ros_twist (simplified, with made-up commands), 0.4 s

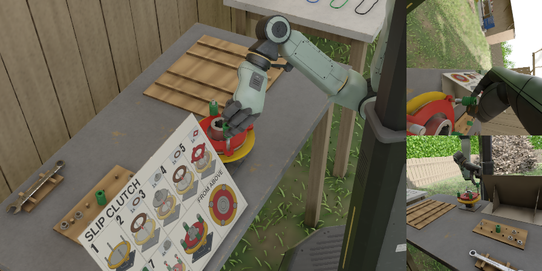R 48 424 192, 3 61 -80, -100 8 3, 8, tips 20 36 148, 22 74 150, 8 54 76, -14 51 67. Base. Camera -979 540 1149, 72 -3 -69, -11 -99 -6

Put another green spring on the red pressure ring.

twist: {linear: {x: 0.000, y: 0.000, z: -0.089}, angular: {x: 0.04, y: 0.02, z: 0.00}}
gripper: {position: 0.000}
thumb: {thumb_x: 0.000, thumb_y: 0.000, thumb_z: 0.000}
index: {index_x: 0.000, index_y: 0.000, index_z: 0.000}
middle: {middle_x: 0.000, middle_y: 0.000, middle_z: 0.000}
ring: {ring_x: 0.000, ring_y: 0.000, ring_z: 0.000}
cmd_vel: {linear: {x: 0.000, y: 0.000}, angular: {z: 0.000}}
